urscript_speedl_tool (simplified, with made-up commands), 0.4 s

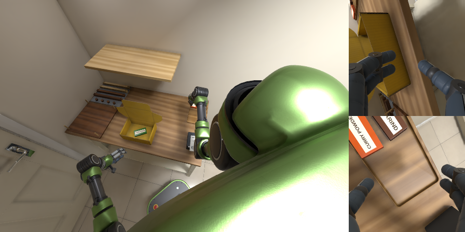R 182 801 614, 32 94 7, 75 -21 -63, 100, tips 0 -59 145, 12 58 146, -12 58 146. L -345 847 257, 50 61 61, -48 79 -39, 33, tips 0 26 146, 12 -25 147, -12 -25 147. Base. Head -37 56. Camera 919, 0 83 55, 100 0 0

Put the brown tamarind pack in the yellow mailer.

right: speedl(in_tool([0.087, 0.007, 0.057, 0.11, -0.33, 0.63]), a=5)
right: rq_move(52)
right: set_thumb([0.000, 0.000, 0.000])
right: set_index([0.000, 0.000, 0.000])
right: set_middle([0.000, 0.000, 0.000])
left: speedl(in_tool([0.000, -0.001, 0.001, 0.00, 0.00, 0.00]), a=5)
left: rq_move(188)
left: set_thumb([0.000, 0.000, 0.000])
left: set_index([0.000, 0.000, 0.000])
left: set_middle([0.000, 0.000, 0.000])
set_base([0.000, 0.000, 0.000])
set_head([0.00, 0.00])
